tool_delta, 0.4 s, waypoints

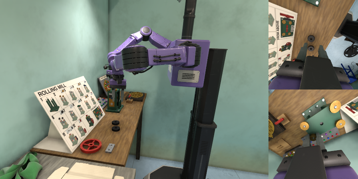R -155 280 1158, 0 100 0, -50 0 -86, 22. L -87 300 894, 0 100 1, 100 0 -1, 40. Base. Camera 452, 1 25 97, 100 -4 0

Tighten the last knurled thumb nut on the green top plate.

R500500495500500498515 L500500500 B500500500
